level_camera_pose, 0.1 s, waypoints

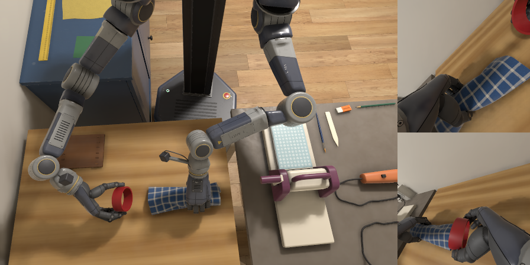R -209 855 90, 83 52 21, 6 29 -95, 69, tips 15 5 124, 21 89 126, 4 88 125, -13 83 122, -28 85 109. L 19 917 104, 4 100 -5, 4 5 100, 37, tips 15 -20 124, 21 -74 125, 4 -71 125, -13 -72 121, -28 -75 109. Base. Camera 939, 4 94 35, 100 -4 0
R448714272583552521506529405069t500500500i500500500m500500500r500500500l500500500 L505729276504600495504505600037t500500500i500500500m500500500r500500500l500500500 B500500500

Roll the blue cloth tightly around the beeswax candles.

R448714272583552521506529405054t501519499i500487500m500494499 L505731276504600495504505600024t501489499i500505500m500502500r500505500l500506500
